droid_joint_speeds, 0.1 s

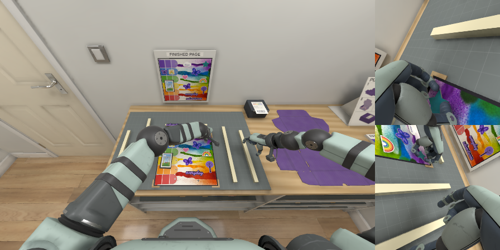R joints 122 72 38 111 31 0 -88, 472 -315 102, -1 0 -100, 84 54 -1, 48, tips 13 -2 104, 12 81 104, 5 37 62, -8 34 55. L joints 88 -19 42 48 28 2 -33, 591 -124 9, 0 -1 -100, -90 44 0, 13, tips 14 -21 91, 15 -55 92, 5 -37 54, -8 -36 48. Torso joints 773. Base. Head 0 50. Camera 131 -3 682, 64 0 -76, 0 -100 0

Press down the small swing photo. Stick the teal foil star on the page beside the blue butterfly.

[0.00, 0.00, 0.00, 0.00, 0.00, 0.00, 0.00, 0.40, 0.000, 0.000, 0.000, 0.000, 0.000, 0.000, 0.000, 0.000, 0.000, 0.000, 0.000, 0.000, 0.00, 0.00, 0.00, 0.00, 0.00, 0.00, 0.00, 0.79, -0.006, 0.026, -0.003, -0.004, -0.027, 0.003, 0.000, 0.000, 0.000, 0.000, 0.000, 0.000, 0.000, 0.000, 0.000, 0.00, 0.00, 0.00]
